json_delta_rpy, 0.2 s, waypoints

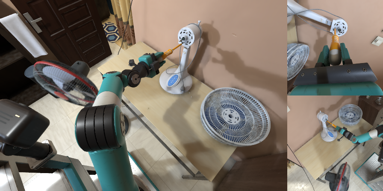R 717 236 1124, 99 6 -15, 10 49 87, 31. Camera 359 -86 1589, 31 41 -86, 74 -67 -6

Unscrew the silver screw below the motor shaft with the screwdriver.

{"arm": {"position": {"x": 1.1, "y": 0.1, "z": 0.0}, "rotation": {"roll": -0.2, "pitch": -0.2, "yaw": 0.0}, "grip": 0.22}}
